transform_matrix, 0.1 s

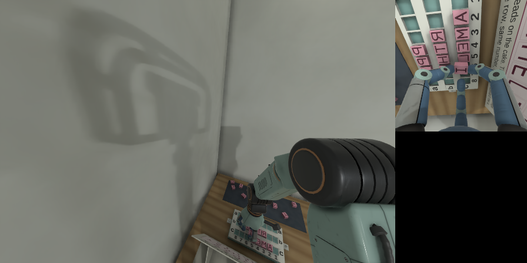R 396 -58 57, 0 -1 -100, -42 91 -1, 28, tips 0 -23 146, 19 11 146, -18 10 145. Base. Camera 65 204 742, 90 -7 -44, -7 -100 0
matrix: -0.906 -0.424 0.000 0.396 -0.424 0.906 -0.008 -0.058 0.003 -0.007 -1.000 0.057; gripper: 0.028; thumb: 0.000 -0.023 0.146; index: 0.019 0.011 0.146; middle: -0.018 0.010 0.145
base: 0.000 0.000 0.000

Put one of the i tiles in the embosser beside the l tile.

matrix: -0.865 -0.501 0.001 0.393 -0.501 0.865 0.001 -0.046 -0.002 0.000 -1.000 0.052; gripper: 0.024; thumb: 0.000 -0.020 0.146; index: 0.017 0.009 0.145; middle: -0.017 0.010 0.145
